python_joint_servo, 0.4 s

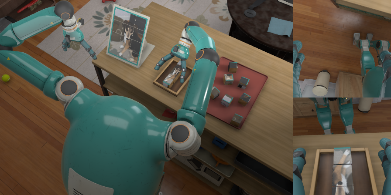R joints 127 25 -125 48 -9 106 131, 459 -29 91, -80 13 -59, 17 99 0, 126, tips 0 -73 147, 12 71 148, -12 72 147. L joints 122 117 -63 131 -55 104 -42, 306 346 244, 0 0 -100, 0 -100 0, 126, tips 0 75 145, 12 -74 147, -12 -74 147. Torso joints 387. Base. Camera -295 -320 1191, 45 26 -85, 43 -90 -5
right.servo_j([2.213, 0.444, -2.185, 0.843, -0.153, 1.852, 2.289])
right.gripper.move(0.126)
right.move_thumb(0.000, -0.073, 0.147)
right.move_index(0.012, 0.071, 0.148)
right.move_middle(-0.012, 0.072, 0.147)
left.servo_j([2.136, 2.036, -1.106, 2.292, -0.966, 1.821, -0.727])
left.gripper.move(0.126)
left.move_thumb(0.000, 0.075, 0.145)
left.move_index(0.012, -0.074, 0.147)
left.move_middle(-0.012, -0.074, 0.147)
torso.move(0.387)
base.move(0.000, 0.000, 0.000)

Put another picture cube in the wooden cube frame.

right.servo_j([2.234, 0.480, -2.191, 0.907, -0.167, 1.816, 2.286])
right.gripper.move(0.115)
right.move_thumb(0.000, -0.064, 0.145)
right.move_index(0.012, 0.063, 0.147)
right.move_middle(-0.012, 0.064, 0.147)
left.servo_j([2.136, 2.035, -1.105, 2.292, -0.965, 1.821, -0.726])
